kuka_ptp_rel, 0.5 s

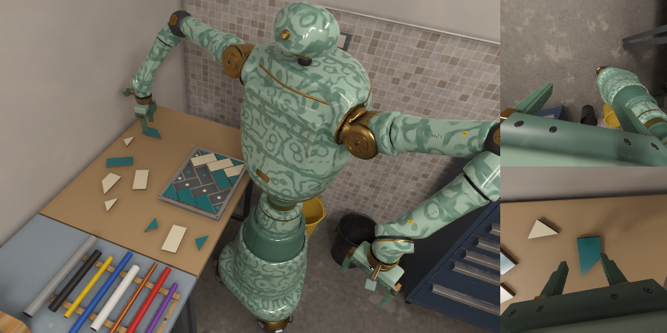R joints 16 97 -69 85 120 -40 43, 202 -643 862, -1 0 -100, -80 -59 1, 59. L joints 1 126 -46 138 93 -37 46, 212 441 997, 0 0 -100, -1 -100 0, 110. Torso joints 407. Base. Camera 771 495 1808, -54 -48 -69, -72 69 8

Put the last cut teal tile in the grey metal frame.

R: PTP_REL {A1 -0.03, A2 -2.85, A3 -0.84, A4 -6.83, A5 5.86, A6 -1.01, A7 -1.85}
L: PTP_REL {A1 0.00, A2 0.01, A3 0.01, A4 0.04, A5 -0.05, A6 -0.01, A7 0.08}
